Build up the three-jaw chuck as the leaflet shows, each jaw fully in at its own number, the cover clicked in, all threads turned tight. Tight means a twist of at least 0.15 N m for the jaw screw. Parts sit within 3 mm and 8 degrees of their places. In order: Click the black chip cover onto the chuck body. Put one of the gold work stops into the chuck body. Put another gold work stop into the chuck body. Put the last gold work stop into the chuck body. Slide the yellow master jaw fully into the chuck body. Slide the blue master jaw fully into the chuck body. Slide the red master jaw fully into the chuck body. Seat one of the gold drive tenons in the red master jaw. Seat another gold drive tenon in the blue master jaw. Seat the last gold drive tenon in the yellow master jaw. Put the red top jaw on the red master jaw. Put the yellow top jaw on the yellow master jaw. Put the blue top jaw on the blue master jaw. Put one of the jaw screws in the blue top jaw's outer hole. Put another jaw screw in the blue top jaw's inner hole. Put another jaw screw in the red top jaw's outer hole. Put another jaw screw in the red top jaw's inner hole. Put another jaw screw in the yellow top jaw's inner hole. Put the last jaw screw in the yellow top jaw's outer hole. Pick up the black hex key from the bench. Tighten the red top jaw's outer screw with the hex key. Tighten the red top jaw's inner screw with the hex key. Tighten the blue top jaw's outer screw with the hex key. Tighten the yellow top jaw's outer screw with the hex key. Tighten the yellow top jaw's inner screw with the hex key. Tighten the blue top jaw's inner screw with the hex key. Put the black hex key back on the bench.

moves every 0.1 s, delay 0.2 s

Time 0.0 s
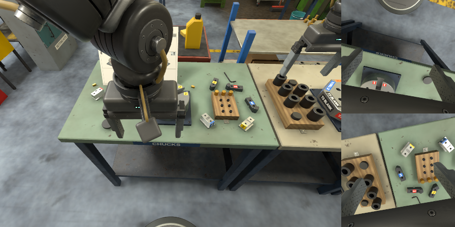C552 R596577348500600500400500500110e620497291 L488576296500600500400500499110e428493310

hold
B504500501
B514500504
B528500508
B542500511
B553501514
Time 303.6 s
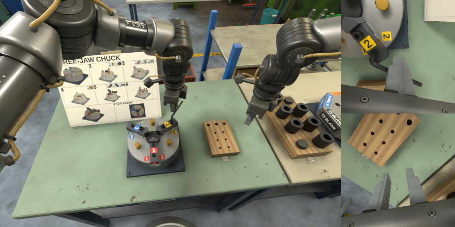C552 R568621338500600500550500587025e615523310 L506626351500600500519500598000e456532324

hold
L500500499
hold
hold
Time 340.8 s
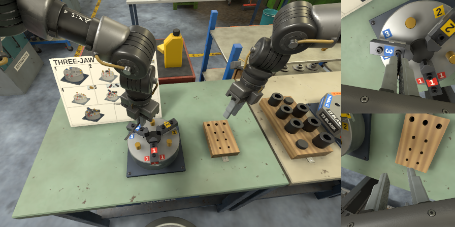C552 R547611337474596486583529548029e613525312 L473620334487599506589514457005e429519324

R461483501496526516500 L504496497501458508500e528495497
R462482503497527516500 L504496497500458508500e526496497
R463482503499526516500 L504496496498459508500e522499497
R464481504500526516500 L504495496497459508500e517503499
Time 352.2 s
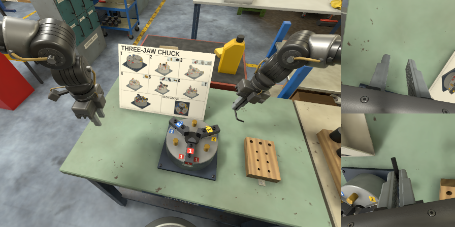C552 R570634363470595502595530492005e619542312 L436620337500600500507500600027e386525312

R554525514500496489500
R554525515500495489500
R554525514500496489500e490520509
R552524514500496490500e488526508
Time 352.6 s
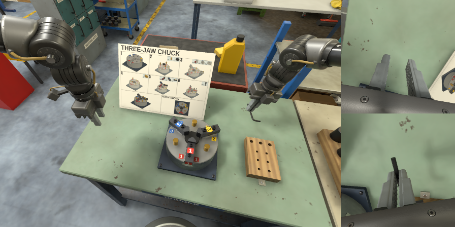C552 R588642368482598501598518496005e617544314 L436620337500600500507500600027e386525312

R550523513501496490500e488526507
R544522512501496491500e485525508
R531522509501497493500e485524506
R518522505500499496500
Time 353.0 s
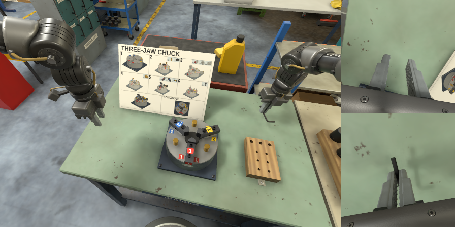C552 R608652373495600500600505502005e612553317 L436621337500600500507500600027e386525312

R508518502500500498500
R502512501
R500506500
hold
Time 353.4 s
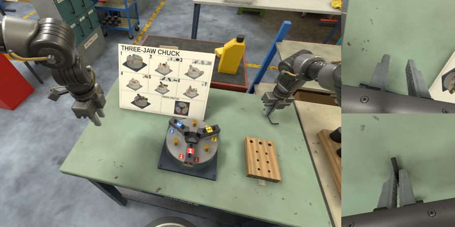C552 R615660375500600500600500503005e607561319 L436621336500600500507500600027e386525312

hold
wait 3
R499499500
hold
hold
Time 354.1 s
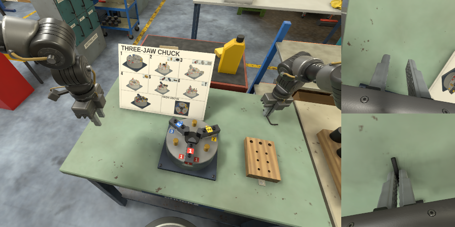C552 R615661375500600500600500503005e606563319 L436621337500600500507500600027e386525312

hold
R500500500500500500534
hold
hold
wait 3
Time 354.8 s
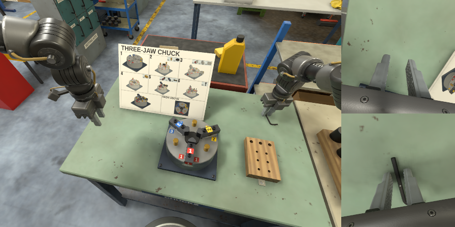C552 R615660375500600500600500503034e606563319 L436621337500600500507500600027e386525312

R499499500 L500500500500500500540
R499493500 L500500500500500500540
R499486499500500500530 L500500500500500500540
R497476495 L500500499500500500527
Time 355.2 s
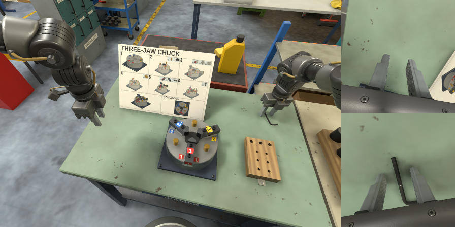C552 R615660375500600500600500503039e606562319 L436621337500600500507500600035e386525312

R494468490
R489459484
R485453479
R483450476 L500499500
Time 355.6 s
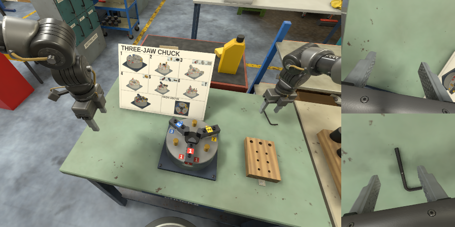C552 R613651373500600500600500503068e611555317 L436621336500600500507500600070e386525312

R482449476
R484455478
R486461482
R490471486
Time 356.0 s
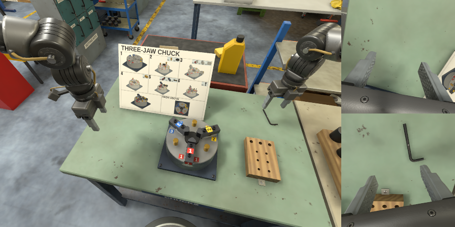C552 R607632364500600501600500504069e622542310 L436621337500600500507500600070e386525312

R493479490
R496489494
hold
R500500500500500500500
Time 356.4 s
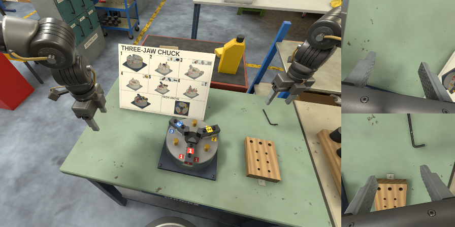C552 R603621359500600500600500503069e626534305 L436621337500600500507500600070e386525312

hold
R500500500
hold
hold
hold
